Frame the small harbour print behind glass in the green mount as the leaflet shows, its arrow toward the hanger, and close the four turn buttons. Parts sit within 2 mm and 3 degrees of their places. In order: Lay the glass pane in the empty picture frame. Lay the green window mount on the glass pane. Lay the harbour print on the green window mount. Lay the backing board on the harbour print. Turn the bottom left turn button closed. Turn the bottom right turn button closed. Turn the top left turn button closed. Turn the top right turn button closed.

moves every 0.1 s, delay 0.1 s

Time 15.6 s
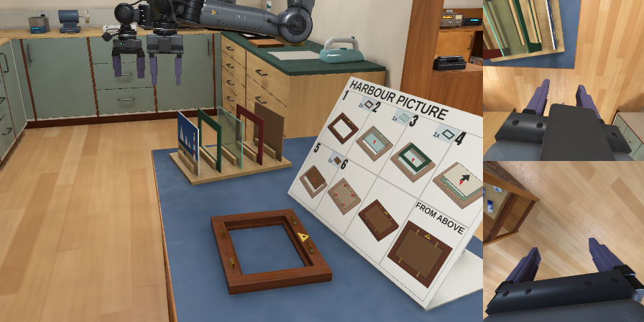C523 R396584643499599489410504542094e481534680 L449568545498599488401497488051e536531565

L543507481490490497500
L543507481490490496500
L543506481490490496500
L542505482491490496500
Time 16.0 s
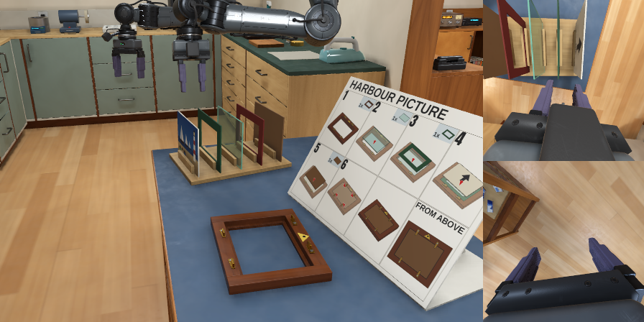C523 R396584643499599489410504542094e481534680 L468571537506596473404498474040e553529552

L539505484492491495500
L529504487494493496500
L520503492496495498500
L510502496498498499500
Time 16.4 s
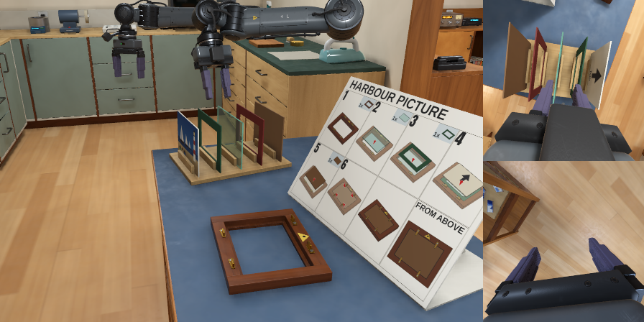C523 R396584642499599489410504542094e481534680 L484573529515592463408500461040e564523542

hold
L500500500
hold
L500501500
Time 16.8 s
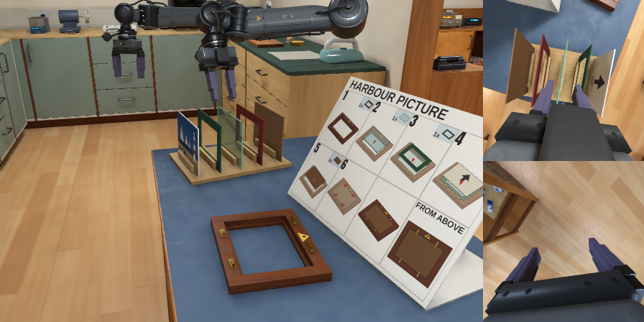C523 R396584643499599489410503542094e481534680 L487574528517591461409500459040e566522541

L501507498
L502514497
L503520496
L503523496
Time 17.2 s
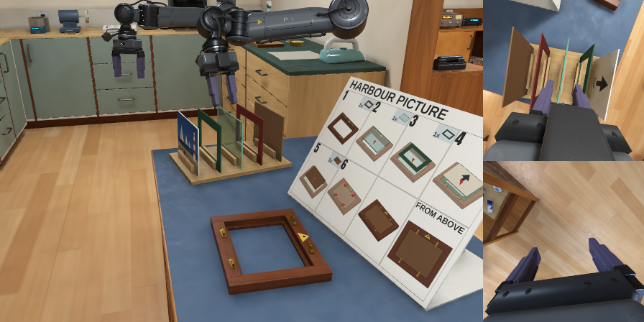C523 R396584642499599489410504542094e481534681 L488578527517591461409500459040e567522542

L502519497
L502512498
L501505498
hold
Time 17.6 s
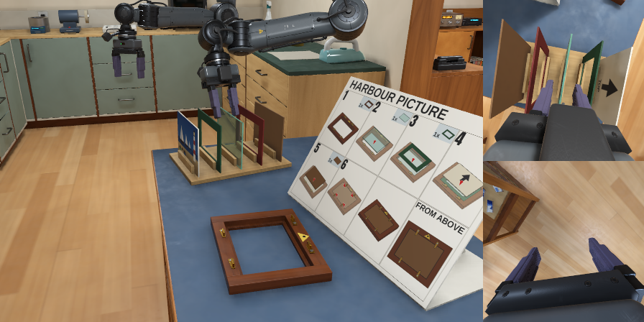C523 R396584643499599489410503542094e481534681 L489585526517591461409500459040e567524545

L499500500
L499500501500500500460
L500500500
hold
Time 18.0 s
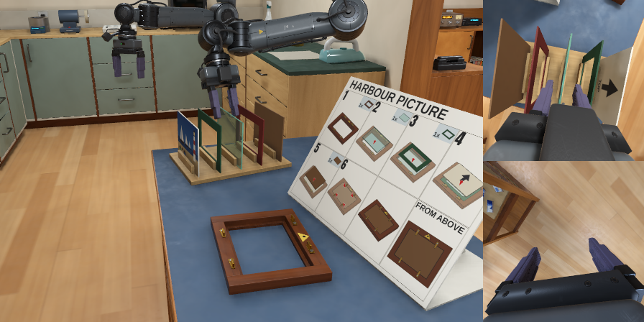C523 R396584643499599489410503542094e481534681 L489585526517591461409500459040e567524546

hold
hold
hold
hold
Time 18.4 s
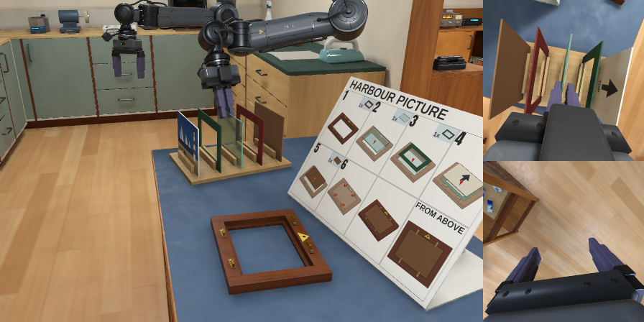C523 R396584643499599489410504542094e481534681 L489585526517591461409500459005e567524546

hold
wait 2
L500490500
L501481499
L503478494
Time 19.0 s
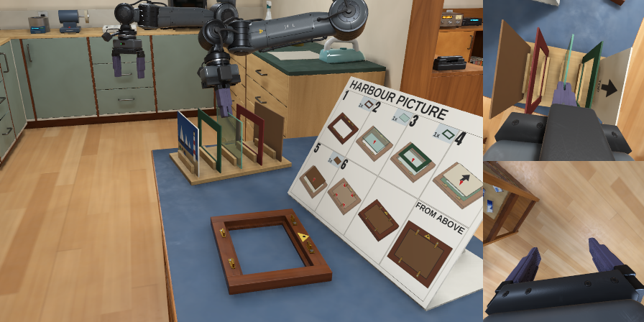C523 R396584643499599489410503542094e481534680 L489584526517591461409500459002e568524545

L505480487
L510484477
L515489467
L518493460
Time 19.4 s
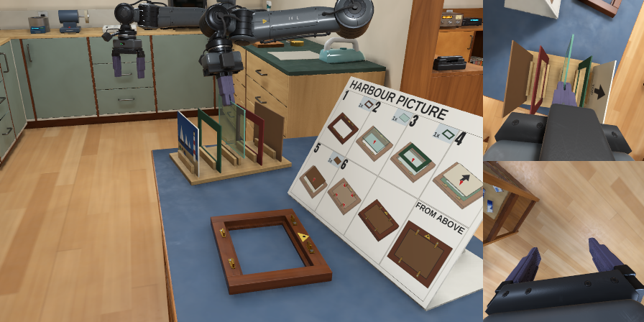C523 R396584643499599489410504542094e481534680 L491575520517591462409500459002e571522543

L519494456
L520494455
L520495455
L518497455
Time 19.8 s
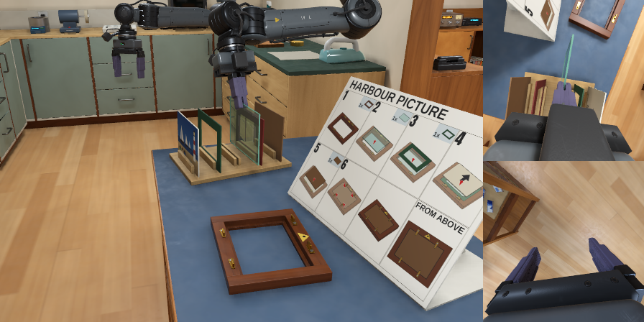C523 R396584643499599489410504542094e481534680 L500572501517591462409500459002e575523548

L515498453
L512499451498504503500
L510501450496507507500
L508505452496509509500
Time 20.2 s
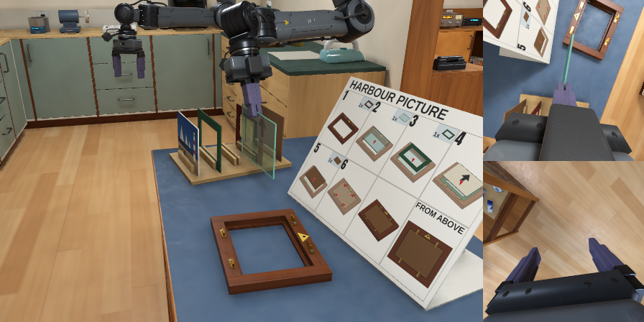C523 R396584642499599489410503542094e481534681 L507572480514591461408498462002e571527554

L506506451496510510500
L504506451496510510500e456507511
L503507451496510510500e458500496
L503507451497511511500e459493483
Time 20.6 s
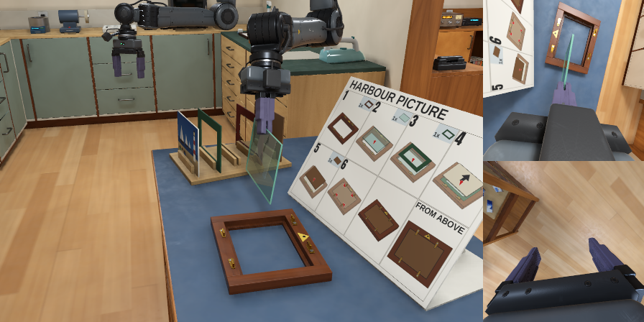C523 R396584643499599489410503542094e481534681 L510575459495590456405483475002e553532563

L501507452497511511500
L501506452498510511500
L502506452499510511500
L501504456499510510500
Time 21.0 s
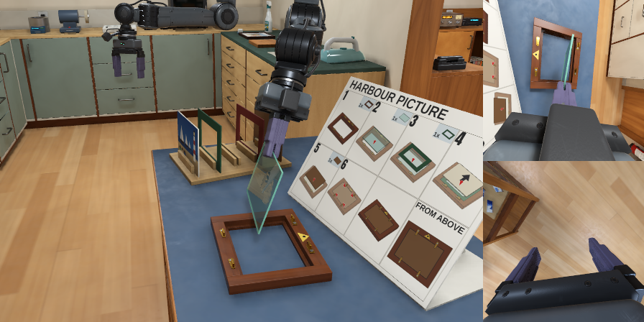C523 R396584643499599489410503542094e481534681 L512579437474586456406467491002e539527551

L501503463499508509500
L501501474499505507500
L500499484499504504500
L499499493500502502500
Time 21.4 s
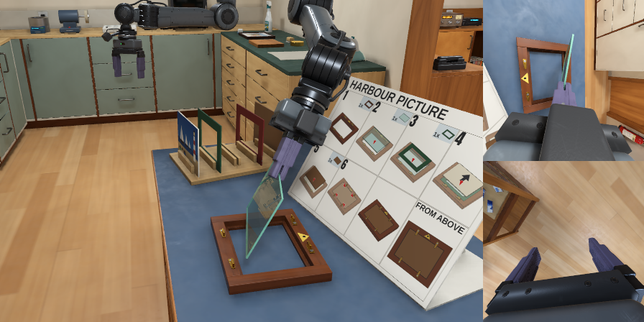C523 R396584642499599489410504542094e481534681 L513581421458581459411455502002e541515530

L499499498
hold
hold
hold
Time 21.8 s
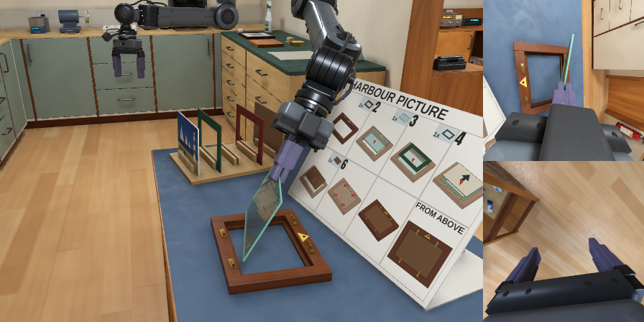C523 R396584643499599489410504542094e481534681 L513581420456580460412453504002e542512527

hold
L500509499
L500519499
L500519499
L500513500
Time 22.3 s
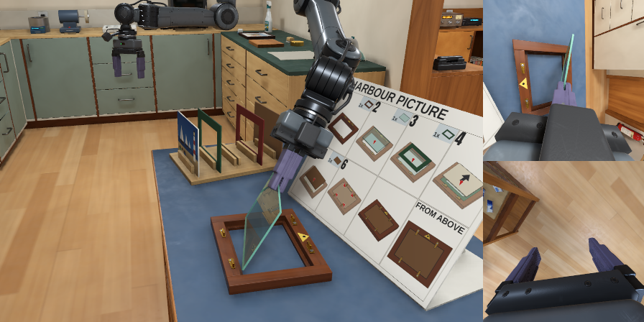C523 R396584643499599489410504542094e481534681 L513587420456580460412453504002e543510525

L498507501500497500500
L495503502500493500500
L490502504500489500500
L487501504500487500500
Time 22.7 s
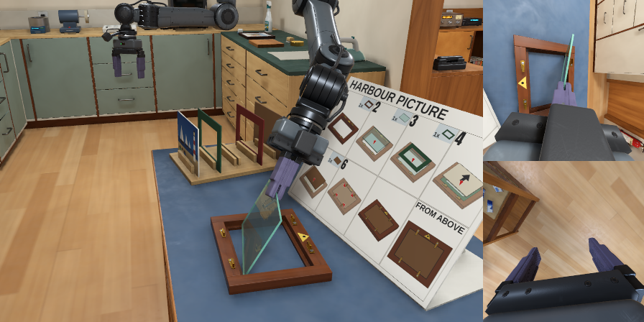C523 R396584643499599489410503542094e481534681 L511590420459580457412453497002e542511526

L488499503499488501500
L490499502499491500538
L494499501500495500500
L498499499
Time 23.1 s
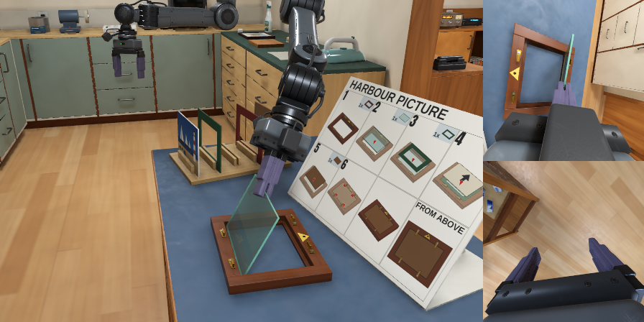C523 R396584643499599489410503542094e481534681 L506590422466580450413453483002e535516533

hold
hold
hold
hold
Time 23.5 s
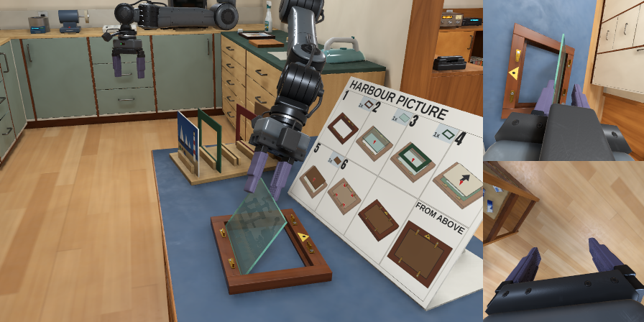C523 R396584643499599489410503542094e481534681 L506589421466580450414453483040e535516533

hold
L500501501
L505505502
L511511502
L515516503
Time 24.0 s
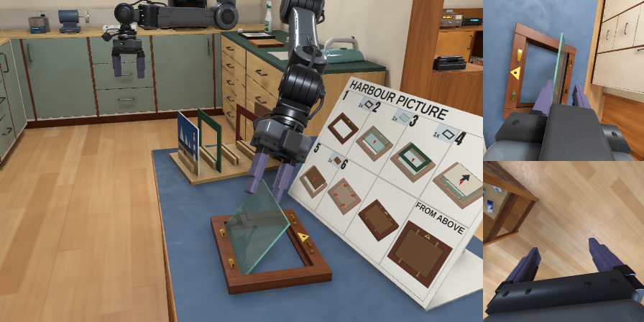C523 R396584643499599489410503542094e481534681 L508591422466580450414453483040e535516534

L515519503
L514521503
L512522502
L509520501
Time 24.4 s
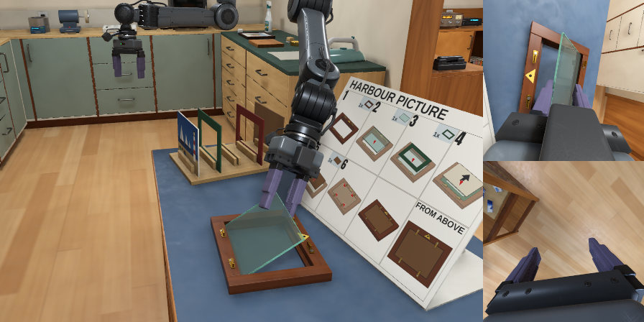C523 R396584643499599489410504542094e481534680 L514600423466580450414453483040e540515531

L506516501
L505509501
L506503501
L507500502
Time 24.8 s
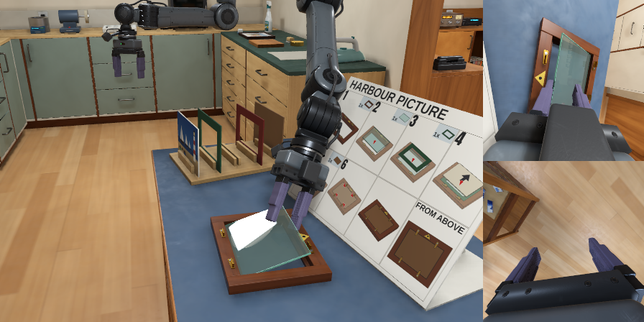C523 R396584642499599489410504542094e481534680 L517606423466580450414453483040e544509523

L507500502
L507500502
L508499501
hold
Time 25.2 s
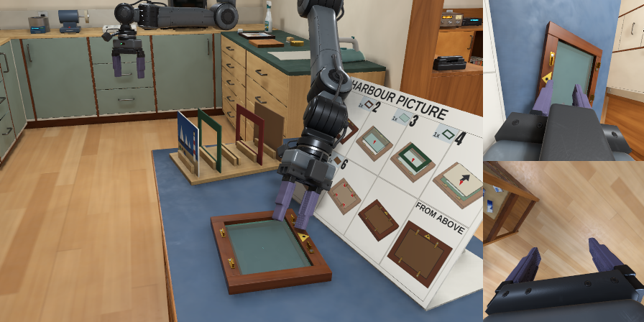C523 R396584642499599489410504542094e481534681 L521606424466580450414453483040e545512526

hold
hold
hold
L500490501500500499500
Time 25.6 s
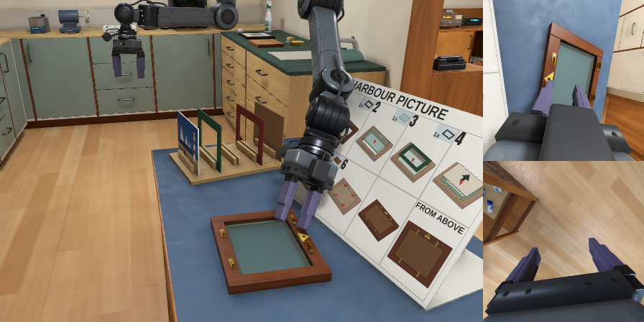C523 R396584642499599489410503542094e481534681 L521606424466580450414453483040e546512527

L498480504500499499500
L492478516501499497500
L488477525501498495500
L483480535504497494500
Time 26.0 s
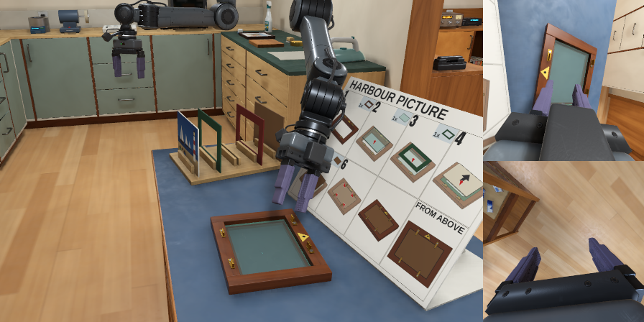C523 R396584642499599489410504542094e481534681 L519597429470581450412456481040e542521538

L480483541507497493500
L480484544510498491500
L480485545513498490500
L479485544512498490500
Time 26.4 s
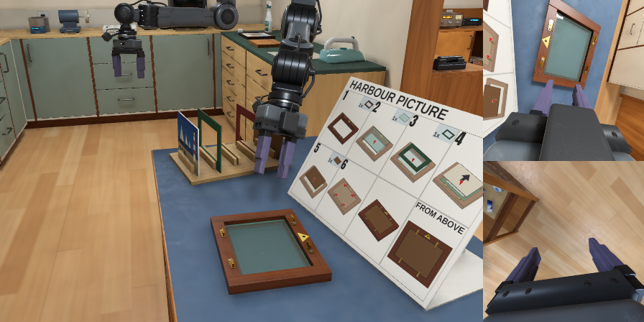C523 R396584643499599489410503542094e481534681 L511589447482590460408470474040e538529556

L479485544508498490500
L480485544505498491500
L480485544502498492500
L478485543500498492500
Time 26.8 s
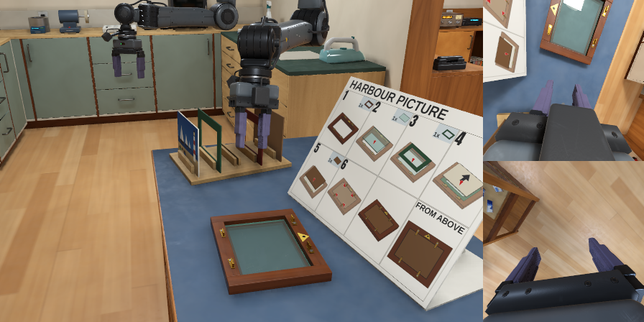C523 R396584643499599489410504542094e481534681 L502582466496595469406486468040e545532563

L478486543499498492500
L479488544499498493500
L479490544499498494500
L478492545498498495500
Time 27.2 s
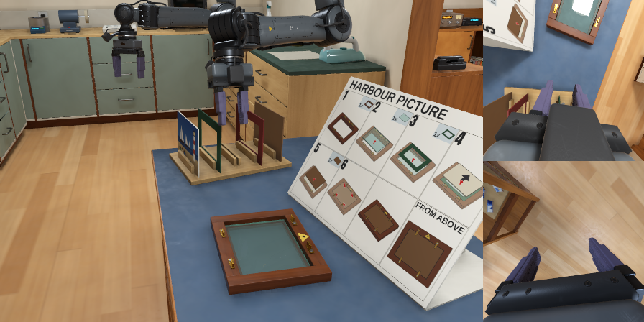C523 R396584642499599489410504542094e481534681 L492576486507594467406495465040e559530558

L477494544497498496500
L478497544498498496500
L478499544498497497500
L479501542497497498500
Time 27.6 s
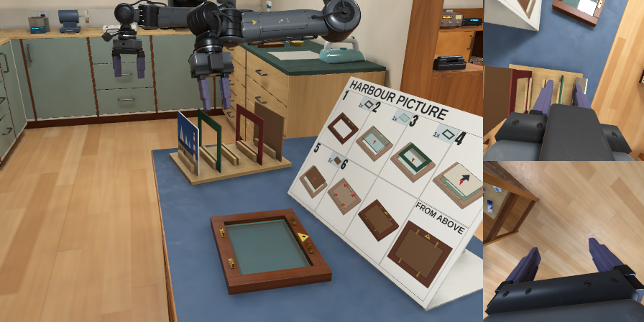C523 R396584642499599489410503542094e481534681 L482574506514592463407499463040e561525545

L481502539498497498500
L485502530499498499500
L489502520
L495501510500499500500
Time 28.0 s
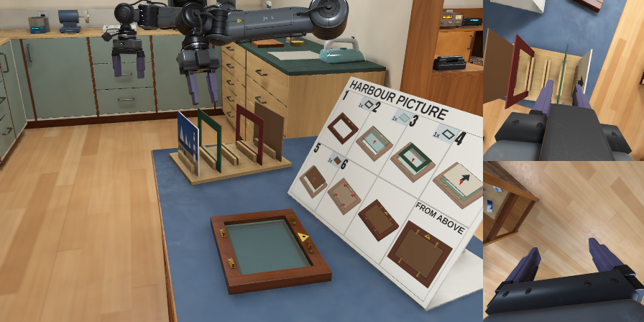C523 R396584643499599489410503542094e481534681 L475574521517590460409500460040e554522540

hold
hold
hold
L501508499
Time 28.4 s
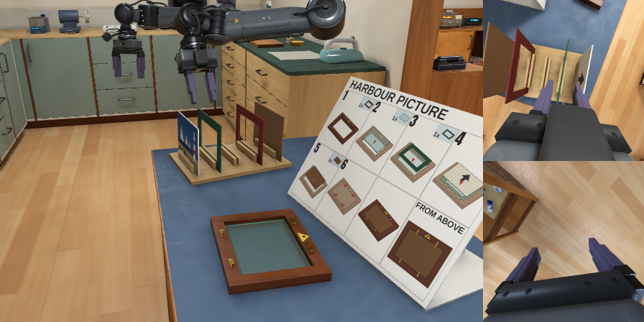C523 R396584642499599489410503542094e481534681 L474574523518590460409500459040e552522540

L501515497
L502520495
L503522493
L503518495
